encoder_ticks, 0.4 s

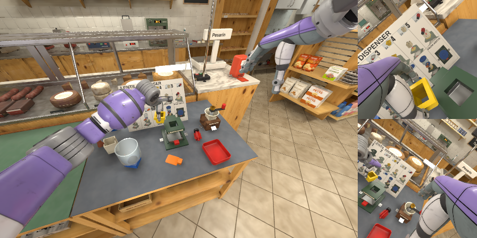R joints 97 59 -40 116 -100 94 -149, 457 -221 463, 8 3 -100, 94 32 9, 96, tips 15 -12 123, 21 106 124, 4 106 125, -13 107 122. L joints 79 22 -58 75 34 -75 46, 638 103 184, -1 0 -100, -100 -4 1, 53, tips 15 -13 124, 24 -80 126, 6 -81 125, -10 -42 57. Torso joints 495. Base. Head 0 41. Camera 134 0 596, 75 0 -66, 0 -100 0
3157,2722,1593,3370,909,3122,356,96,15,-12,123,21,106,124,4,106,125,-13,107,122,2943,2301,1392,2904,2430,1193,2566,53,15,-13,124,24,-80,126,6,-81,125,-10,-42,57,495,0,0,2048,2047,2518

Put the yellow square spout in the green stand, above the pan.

3159,2722,1594,3370,909,3124,356,96,15,-12,123,21,106,124,4,106,125,-13,107,122,2963,2156,1358,2822,2311,1094,2763,38,17,-35,121,23,-69,124,6,-70,123,-11,-43,56,495,0,0,2048,2047,2517
